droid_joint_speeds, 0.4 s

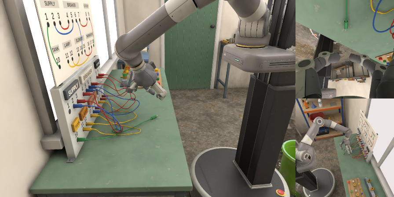R joints -49 63 -47 86 -126 -93 -98, 536 110 123, -41 -34 -85, 57 -82 6, 22, tips 0 -24 158, 30 125 157, 0 21 160, -30 123 158. Torso joints 819. Camera 623 925 479, -5 -91 -41, -100 7 -4

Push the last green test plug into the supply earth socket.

[0.08, 0.23, 0.09, -0.13, 0.02, 0.17, -0.07, 0.86, 0.000, 0.000, 0.000, 0.000, 0.000, 0.000, 0.000, 0.000, 0.000, 0.000, 0.000, 0.000, 0.000]
